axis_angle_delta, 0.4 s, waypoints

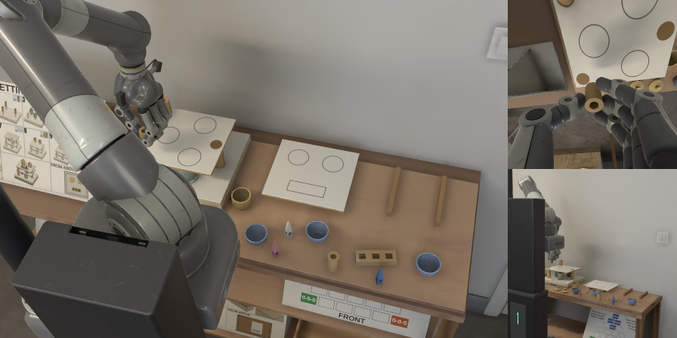R 489 259 232, -13 3 -99, -24 -97 0, 23, tips 0 -22 175, 30 13 176, 0 24 179, -30 15 176. Camera -404 -336 1302, 60 21 -77, 25 -97 -7

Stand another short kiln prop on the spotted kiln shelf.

position: 0.2 2.4 -2.2; rotation: 0.34 -0.04 -0.94 0.9; gripper: 0.8; thumb: 0.0 0.8 -0.3; index: 0.0 0.0 0.0; middle: 0.0 -1.3 -0.5; ring: 0.0 0.0 0.0
